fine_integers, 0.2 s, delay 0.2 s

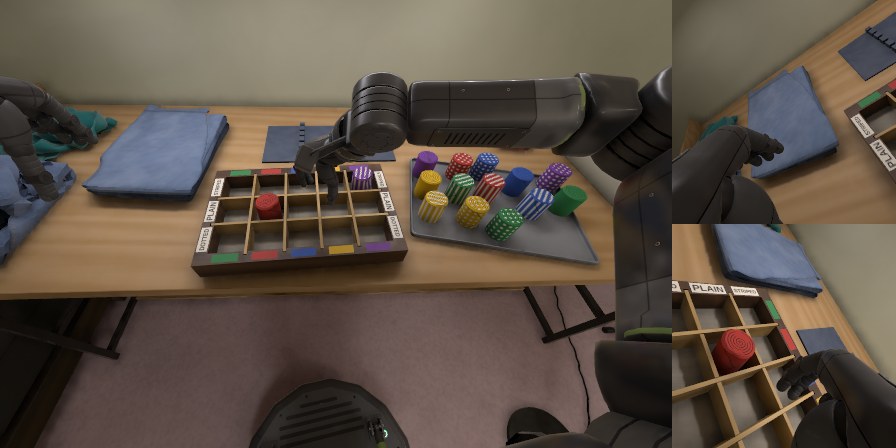R 512 -62 113, 1 0 -100, 85 53 0, 57, tips 15 11 124, 24 83 125, 6 83 125, -10 41 66, -21 39 59. L 497 285 237, 0 0 -100, -100 0 0, 96, tips 15 12 123, 21 -106 124, 4 -106 125, -13 -107 122, -28 -104 102. Base. Head -11 43. Camera 154 -16 468, 59 -14 -79, -19 -98 3
51232,-6166,11333,15257,27386,-9,5737,1474,1081,12420,2369,8349,12539,635,8286,12546,-965,4053,6564,-2090,3945,5944,49669,28452,23666,22198,-22193,-3,9600,1508,1202,12308,2107,-10566,12423,401,-10619,12530,-1251,-10691,12154,-2811,-10437,10222,0,0,0,-1974,7529

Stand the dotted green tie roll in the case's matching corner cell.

48704,-16390,11334,16933,26451,1,5772,1481,1091,12422,2375,8343,12537,631,8299,12547,-968,4053,6550,-2106,3949,5912,49677,28454,23673,22205,-22195,-2,9600,1508,1202,12308,2107,-10566,12423,401,-10619,12530,-1251,-10691,12154,-2811,-10437,10222,4,-16,0,-1969,7529
